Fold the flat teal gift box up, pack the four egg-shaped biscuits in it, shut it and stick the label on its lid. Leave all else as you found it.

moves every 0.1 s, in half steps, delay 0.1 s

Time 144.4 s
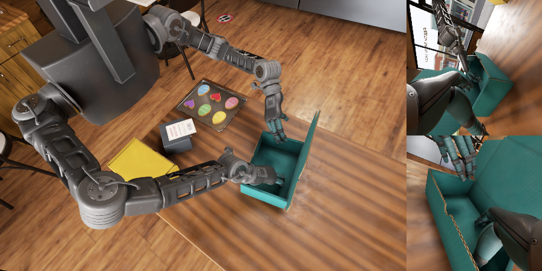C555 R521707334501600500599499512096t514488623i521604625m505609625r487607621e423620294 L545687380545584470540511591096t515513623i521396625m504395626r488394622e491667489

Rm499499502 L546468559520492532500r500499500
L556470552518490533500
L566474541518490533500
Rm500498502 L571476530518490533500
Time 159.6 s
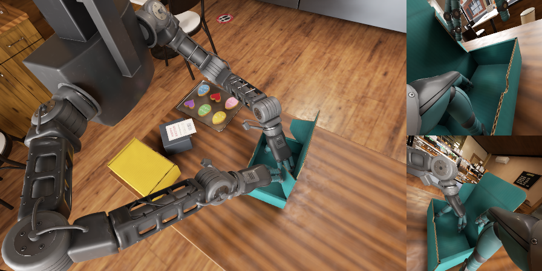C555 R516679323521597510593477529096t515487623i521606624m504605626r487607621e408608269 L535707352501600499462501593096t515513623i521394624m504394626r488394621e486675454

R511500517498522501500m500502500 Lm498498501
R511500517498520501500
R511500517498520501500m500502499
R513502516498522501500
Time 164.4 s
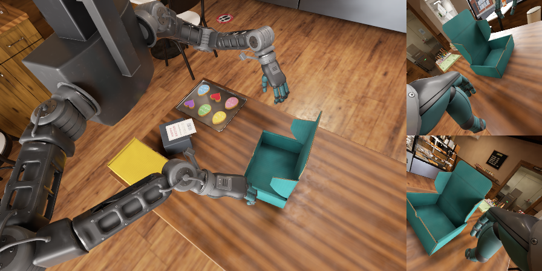C555 R500671311521598500597479490030t515519624i521562625m504567625r488571622e389612265 L540683415501600499454501589063t515492624i521414625m504414625r488413622e476668501

Rt500499500i500495500m500495500r500494500
Ri500495500m500495500r500494500
Ri501495500m500495500r500494500
Ri500494500m500495500r500494500
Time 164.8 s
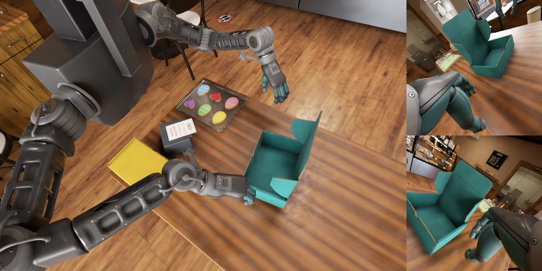C555 R500671311521598500597479490025t515518624i521556626m504560625r488563622e389612265 L540683415501600499454501589063t515492624i521414625m504414625r488413622e476668500

Ri500494500m500495500r500494500 B499498502
Rm500495500r500494500 B497490508
Rm500495500r500494500 L499502498 B495478518
Rm500495500r500494500 L497502495498500501500 B491465529
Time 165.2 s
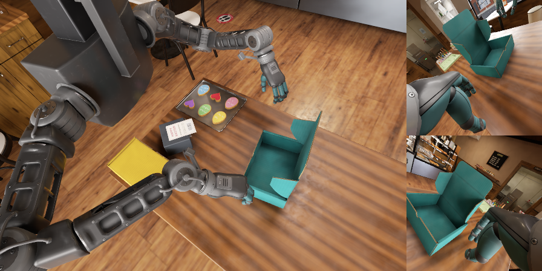C555 R500671311521598500597479493019t515518624i521550626m504554625r487555622e390612261 L538683416501600499452501588063t515492624i521414625m504414625r488413622e471668499

Rt501512499i500495498m500498499 B487455539
Rt500507500i500500499m500498500 B483446546
Rt500508500i500502500 B480441550
Rt499506500 B477439553
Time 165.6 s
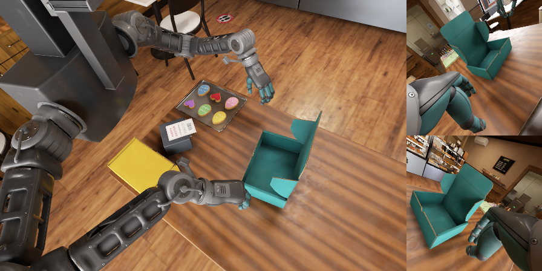C555 R497671307521598503598479505009t515526624i521549624m504551625r488551622e394612244 L521683416501600499442501581063t515492624i521414625m504414625r488413622e445668490

Rt500507501 B474439553
Rt500506501 B472442552
Rt500506500 B473448548
Rt500508500 B475456542
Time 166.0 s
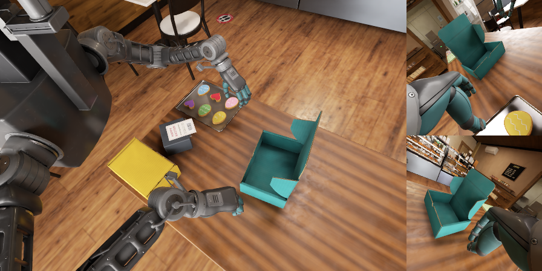C555 R490671303520598506596479520002t515534625i521550625m504551626r488551622e399612226 L498683414501600498430502571063t515492624i521414625m504414625r488413622e412668477

Rt500507500 B478466533
R502500504502500499500t500506500 B484476524
Rt501511496i500494498m500497498 B491487514
Rt503525489i499485494m501493496
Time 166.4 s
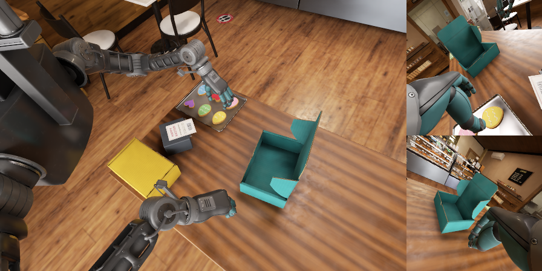C555 R486671302520598508594479527000t515541625i521551625m504550625r488551622e401612219 L485683413501600499425502566063t515492624i521414625m504414625r488413622e394668469

Rt504530484i498482491m501492495
Rt502520491i497487495m500495498
Rt501508496i496494497m499498499
Rt500498500i498498499m499500500
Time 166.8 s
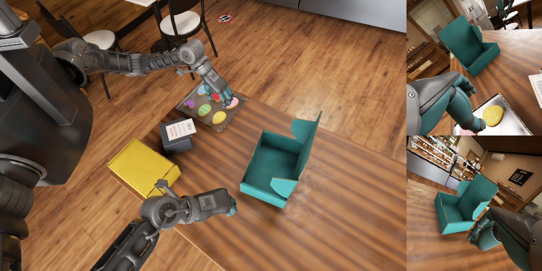C555 R487671303520598508594478527000t514546623i523550625m504549624r488551622e401612219 L486683414501600499425501566063t515492624i521414625m504414625r488413622e395668470

Rt500498500i499499499m500501500
Rt501499500i500499500m500501501
hold
hold
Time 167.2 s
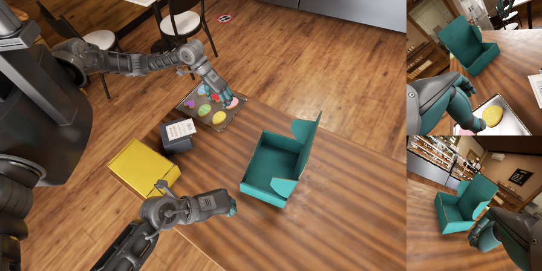C555 R487671303520598508594478527000t514543623i522551626m504550625r488551622e401612219 L486683414501600499425501566063t515492624i521414625m504414625r488413622e395668470

hold
L501546497
L501584493
L498570492
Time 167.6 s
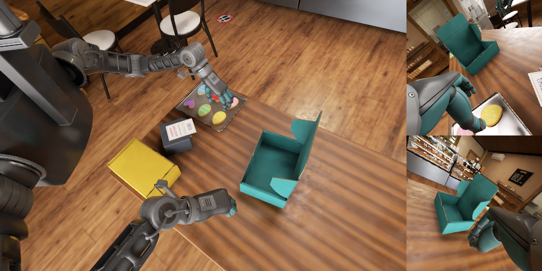C555 R487671303520598508594478527000t514542623i522551626m504550625r488551622e401612219 L486692414501600499425501566063t515492624i521414625m504414625r488413622e392670469

Rm500499499
Rm501499499
L501498502
hold
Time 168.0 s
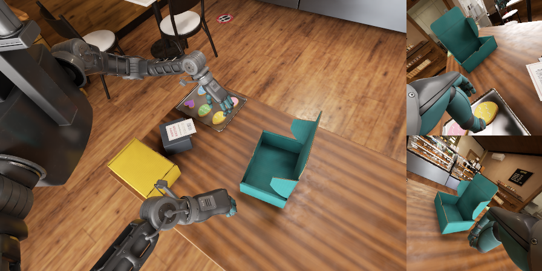C555 R487671303520598508594478527000t514542623i522551626m504550625r488551622e401612219 L486695413501600499425501566063t515492624i521414625m504414625r488413622e391671468

hold
L502534504500496500500
L504566507500490500500
L500568504
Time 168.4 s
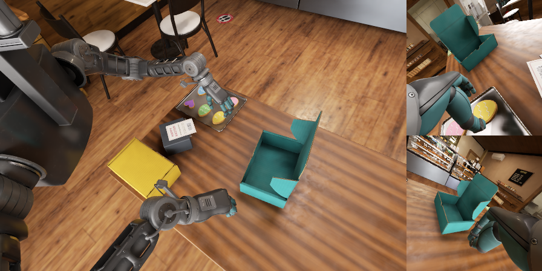C555 R487671303520598508594478527000t514542623i522551626m504550625r488551622e401612219 L486701414501600499423501563063t515492624i521414625m504414625r488413622e389673467

L500546500
L502522499
Ri499498499
L498506501
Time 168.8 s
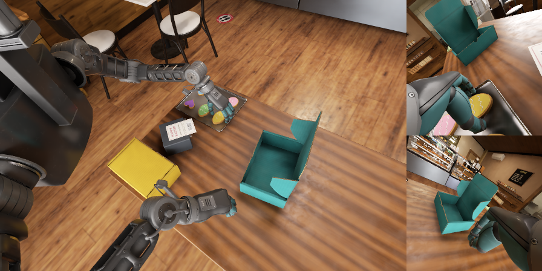C555 R487671303520598508594478527000t514542623i522550626m504550625r488551622e401612219 L487707414501600499422501562065t516494624i521414625m504414625r488413622e387674466

hold
L498506501499500498500t499493500i500505500m500505500r500505500
hold
Li500505500m500505500r500505500
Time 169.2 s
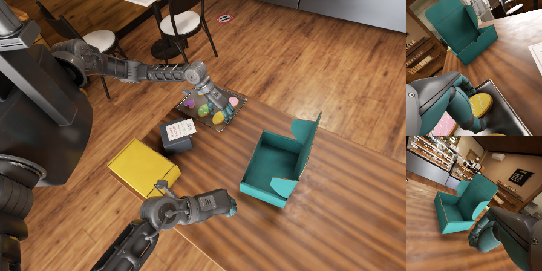C555 R487671303520598508594478527000t514542623i522551625m504550625r488551622e401612219 L486707414501600499422501562060t516492624i521418625m504418625r488417622e387674466

Li500505500m500505500r500505500
Ri500499500 Lt499494500i500505500m500505500r500505500
Li500505500m500505500r500505500
Lt499499500i500505500m500505500r500505500
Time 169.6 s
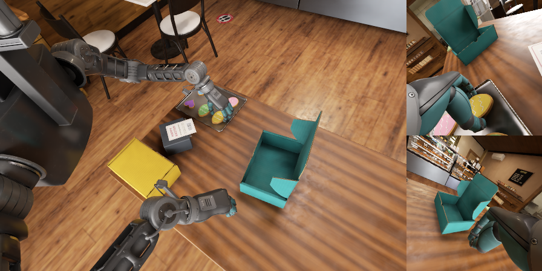C555 R487671303520598508594478527000t514542623i522551626m504550625r488551622e401612219 L486707414501600499422501562052t516491624i521424625m504423625r488423622e387674466

Li500501500m500505500r500505500
Lt499496500m500500499r500505500
Lt500491500i500502499m500500499
L497502499t500489500i500503500
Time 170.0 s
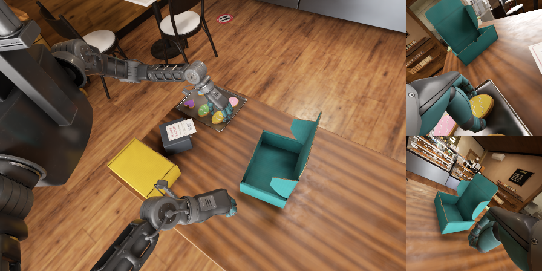C555 R487671303520598508594478527000t514542623i522551626m504550625r488551622e401612219 L487707414501600499422501562052t516491624i521425625m504424625r488429622e387674466

L499480498m500502500
L502452495i500504500r500501500
L513430477499496498500i500506499m500504500
L523428455500494500500
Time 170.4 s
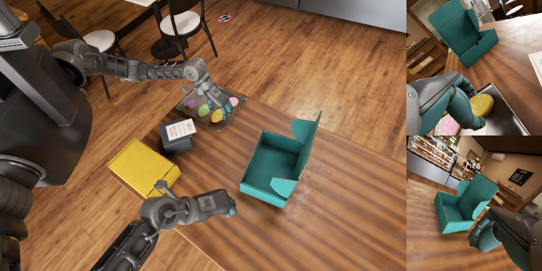C555 R487671303520598508594478527000t514542623i522551626m504550625r488551622e401612219 L487699412501600499421502561050t516489624i521424626m504424625r488430622e390673467

L534440433500494500500
L539456422500494500500e570510444
Ri499498499 L542470415500494500500
L543476412500494500500
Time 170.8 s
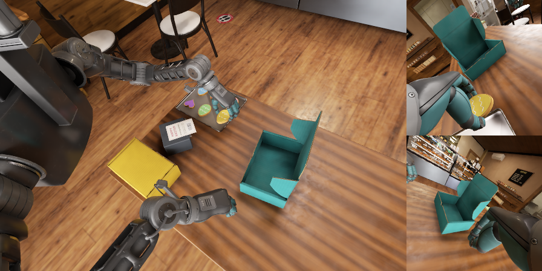C555 R487671303520598508594478527000t514542623i522551626m504550625r488551622e401612219 L495689397501600499419501558050t516489624i521424625m504424626r488430622e405674456

Ri500498499 L545480412499494498500
L545484412499494498500
L545488412
L545490412500496500500
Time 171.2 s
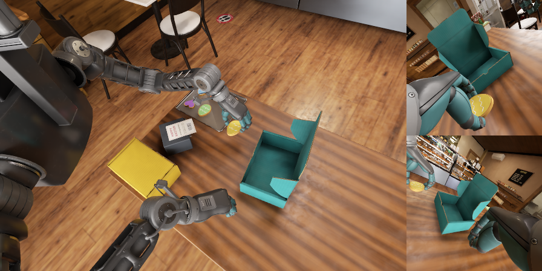C555 R487671303520598508594478527000t514542623i522551625m504550625r488551622e401612219 L504685378501600499416502555050t516489624i521424625m504424626r488430622e418673442

L545492412500494500500
L544494410499494498500
L543496408499494498500e553464446
L544498410500494500500e559448461
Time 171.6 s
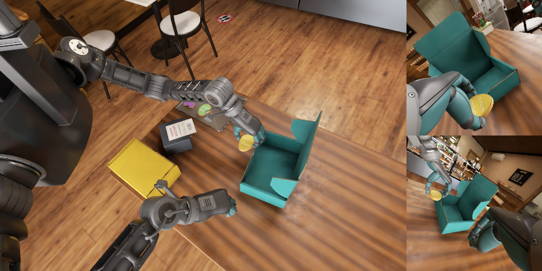C555 R487671302520598508594479527000t514542623i522551625m504550625r488551622e401612219 L513684359501600499414501551050t516489624i521425625m504424626r488430622e428668427

L546500413500494500500e552448449
L548502412499494498500e539458429
L543508408497494499500
L540510414497494499500
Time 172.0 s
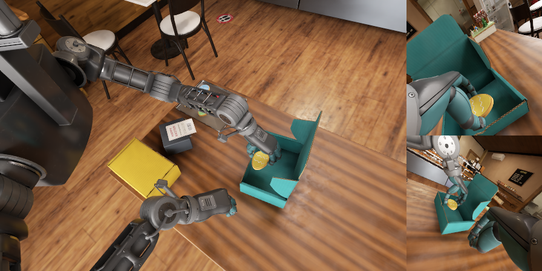C555 R487671303520598508594478527000t514542623i522551625m504550625r488551622e401612219 L523684340501600499412501547050t516489624i521425625m504424626r488430622e438658413

L526506447
L511502483
hold
hold
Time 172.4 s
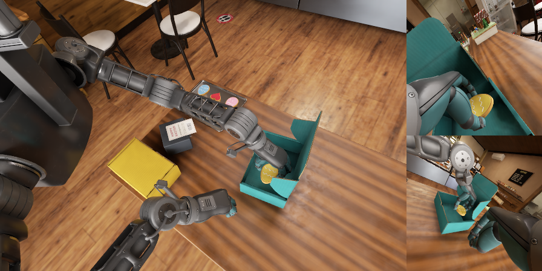C555 R487671303520598508594478527000t514542623i522551625m504550625r488551622e401612219 L526685334501600499411502546050t516489624i521425625m504424626r488430622e439654406

hold
hold
L500536500
L501570502
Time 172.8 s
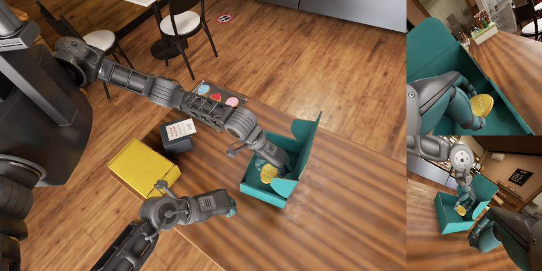C555 R487671303520598508594478527000t514542623i522551625m504550625r488551622e401612219 L527687334502600499411502546050t516489624i521425625m504424626r488430622e439655406

L498588501e492514507
L497582499e497508506
L501566502e496506500
L501546502500500500500e495508496
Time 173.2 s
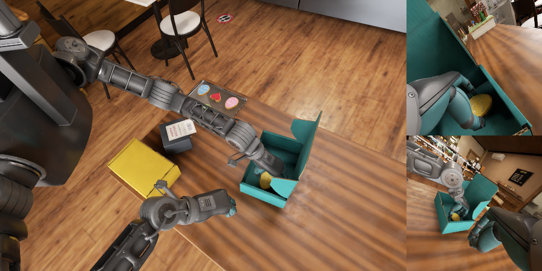C555 R487671303520598508594478527000t514542623i522551625m504550625r488551622e401612219 L526704334502600499411502546050t516489624i521425625m504424626r488430622e437658407

L500524500
hold
hold
hold
Lt501493500i500503500m501502500
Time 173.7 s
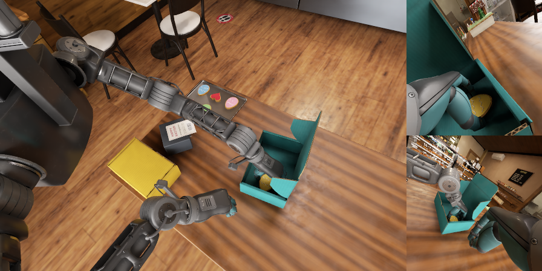C555 R487671303520598508594478527000t514542623i522551625m504550625r488551622e401612219 L527707334501600499411502546050t516490624i521425625m504425626r488430622e437658406

Lt500498500i500501500m500501500
Lt500501500i500499500m500499500r500499500
Lt500503500i500497500m500497500r500496500
Lt500505500i500495500m500495500r500494500
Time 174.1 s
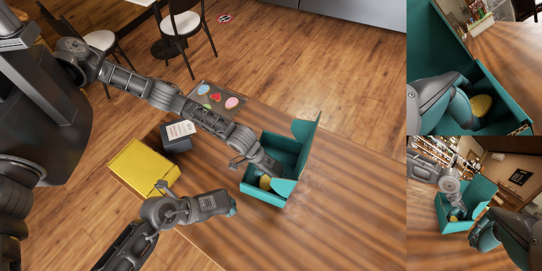C555 R487671303520598508594478527000t514542623i522551625m504550625r488551622e401612219 L527707334501600499411502546053t516491624i521423625m504423626r488429622e437658406

Lt500507500i500491500m500490500r500486500
Lr500487500
Lt499506500m500495499
L496500502
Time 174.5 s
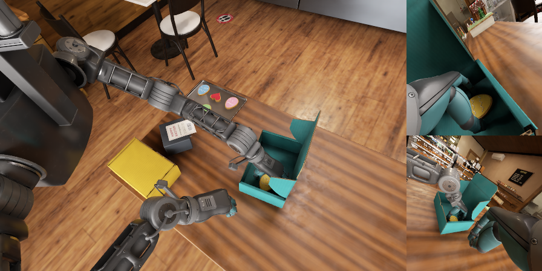C555 R487671303520598508594478527000t514542623i522551625m504550625r488551622e401612219 L527707334502600499411502546066t515495624i521414625m504414626r488414622e437658406

L496480502
L497454504
L498424517500502500500t500496500
L492414536500504500500t500494500
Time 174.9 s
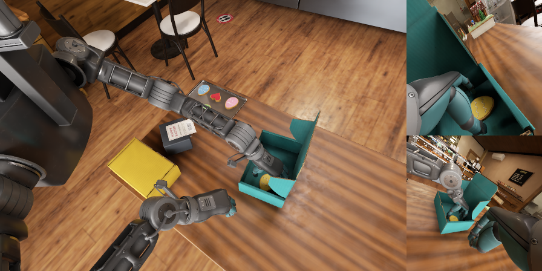C555 R487671302520598508594478527000t514542623i522551625m504550625r488551622e401612219 L526698335501600499411502546069t515498624i521414625m504413625r488414622e438657409

L484424563500506500500
L478444585500506500500t500497500
L476462598500504500500
L475476600501504502500
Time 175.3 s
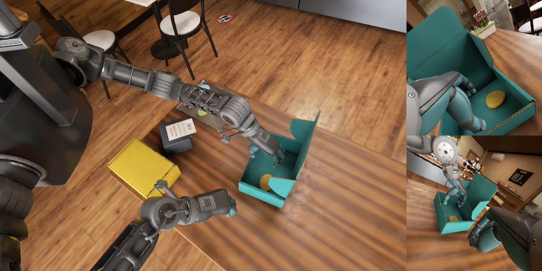C555 R487671303520598508594478527000t514542623i522551625m504550625r488551622e401612219 L522685351502600499413503550064t515493624i521414625m504413625r488413622e436659424

L474488603501506502500e474508590
L474492603500506500500
L474498606500506500500
L473502604501506502500
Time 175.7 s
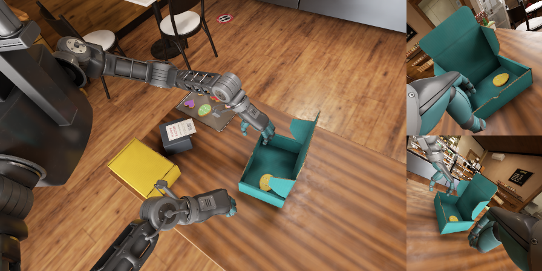C555 R487671303520598508594478527000t514542623i522551625m504550625r488551622e401612219 L517683373502600499415503553064t515493624i521414625m504413625r488413622e430661443

L474506603
L476508602501504502500
L475512605500506500500
L475514605500506500500
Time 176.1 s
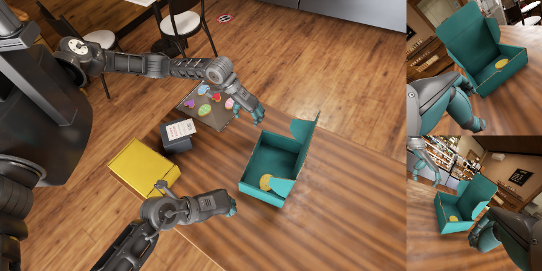C555 R487671303520598508594478527000t514542623i522551625m504550625r488551622e401612219 L512685395502600499417502556064t515493624i521414625m504413625r488413622e420661459

L474516603500506500500
L475518600500506500500
L475522600501504502500
L476524602501504502500
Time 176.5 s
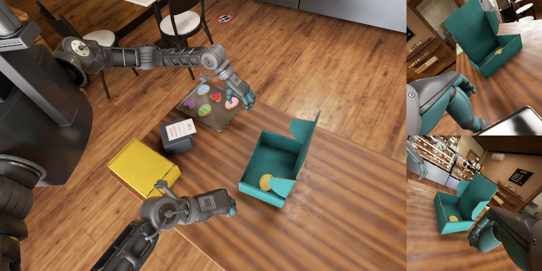C555 R487671303520598508594478527000t514542623i522551625m504550625r488551622e401612219 L506689416502600499420502560064t515492624i521414625m504413625r488413622e408658472

L475530600500506500500
L477534590500506500500
L485524556
hold
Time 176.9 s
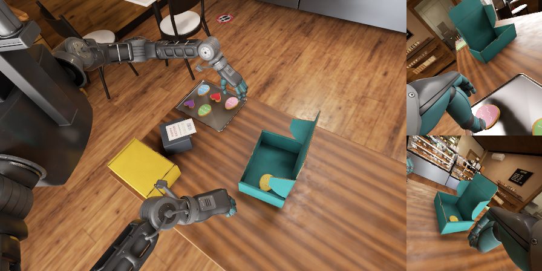C555 R486671303520598508594478527000t514542623i522551625m504550625r488551622e401612219 L502695434502600499422502562064t515493624i521414625m504413625r488413622e399655479

L503500501
hold
L498506501
L496536502500494500500
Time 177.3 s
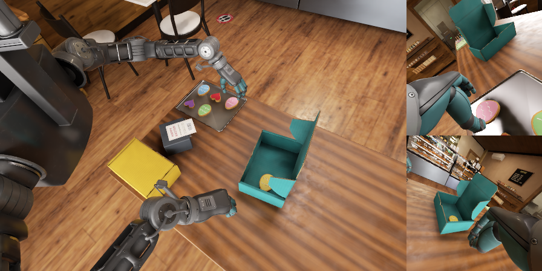C555 R487671303520598508594478527000t514542623i522551625m504550625r488551622e401612219 L502695434502600499422502562064t515492624i521414625m504413625r488413622e399655480

L493568504500490500500
L493570504500492500500
L496548502500496500500
L503522501
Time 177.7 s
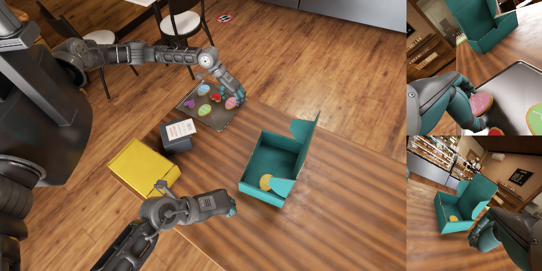C555 R486671303520598508594479527000t514542623i522551625m504550625r488551622e401612219 L501707435502600499419502558064t515493624i521414625m504413625r488413622e396658478

Lt500499500
hold
Lt498497500
Lt498493500i500505500m500505500r500505500
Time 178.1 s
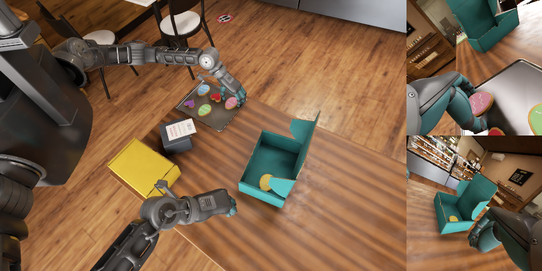C555 R487671303520598508594478527000t514542623i522551625m504550625r488551622e401612219 L502707435501600499418501558066t516494624i521414625m504413625r488413622e397658478

hold
Li500505500m500505500r500505500
Li500505500m500505500r500505500
Lt499493500i500505500m500505500r500505500
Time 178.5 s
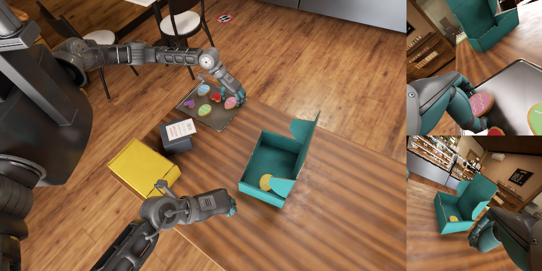C555 R487671303520598508594478527000t514542623i522551625m504550625r488551622e401612219 L501707435501600499418501558059t516494624i521420626m504420625r488420622e397658478

Li500505500m500505500r500505500
Lt499498500i500505500m500505500r500505500
Li500505500m500505500r500505500
Li500506500m500505501r500505500
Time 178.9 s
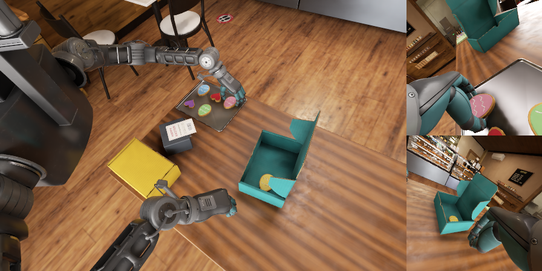C555 R487671303520598508594478527000t514542623i522551625m504550625r488551622e401612219 L502707435501600499418501558052t516493624i521425626m504426625r488426622e397658478

Li500506500m500505501r500505500
Li500506500m500505500r500505500
Lt499493500i500502499m500501499r500504500
Lt499488500i500503499m500501499
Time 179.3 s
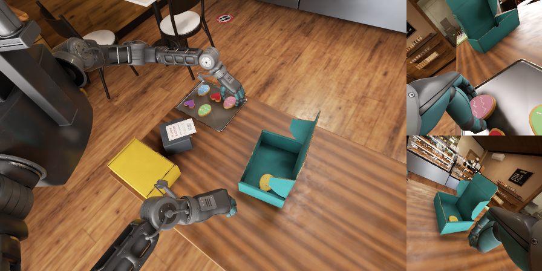C555 R487671303520598508594478527000t514542623i522551625m504550625r488551622e401612219 L502707435502600499418502558050t516494624i521428626m504430626r488432622e397658478

hold
L495506498i500505499m500503499r500501500
L496484497
L497456495
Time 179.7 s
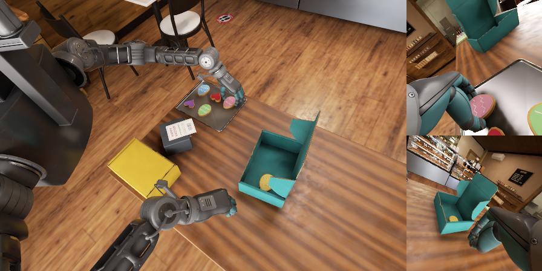C555 R487671303520598508594478527000t514542623i522551625m504550625r488551622e401612219 L501706435501600499418501558049t515491624i521427625m504429625r488434622e397658478

L495430475499498498500
L493424449
L495434425500496500500t501490500
L504448411500496500500
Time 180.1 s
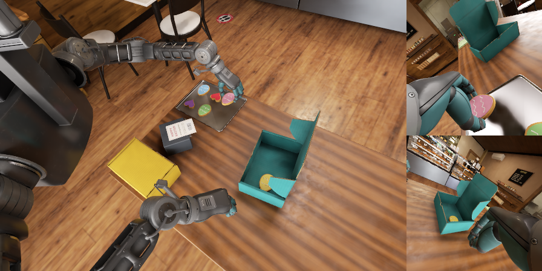C555 R487671303520598508594478527000t514542623i522551625m504550625r488551622e401612219 L500692426502600499417502556049t515491624i521427625m504429625r488434622e399656478

L514462405500496500500
L522472403500496500500
L529480402498496501500
L533488402498496501500
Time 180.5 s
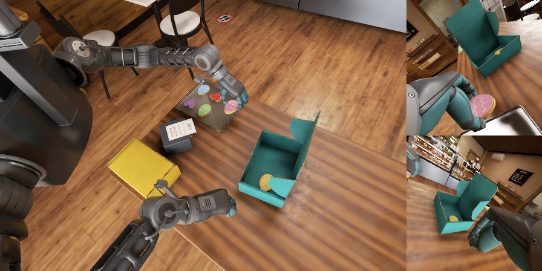C555 R487671303520598508594478527000t514542623i522551625m504550625r488551622e401612219 L504685406501600499416502554048t515491624i521427625m504429625r488434622e411660468

L537494405500496500500
L539498405
L542500406499496498500
L545502407499496498500
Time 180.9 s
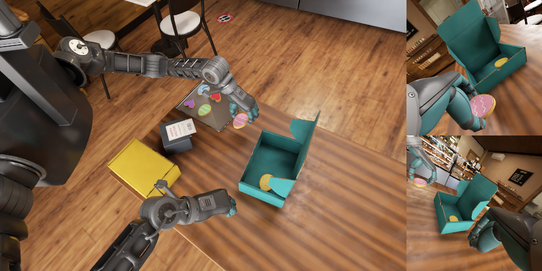C555 R487671303520598508594478527000t514542623i522551625m504550625r488551622e401612219 L512685385501600499414502552048t515491624i521427625m504429625r488434622e423662453

L549504410500496500500
L552506412500496500500
L556506415499496498500
L561504419499496498500
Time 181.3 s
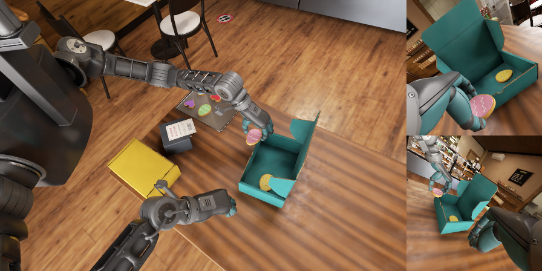C555 R487671303520598508594478527000t514542623i522551625m504550625r488551622e401612219 L523686367501600499413501549048t515491624i521427625m504429625r488434622e434660435

L568500429t502490499
L572496440499496498500
L547498465
L517500489
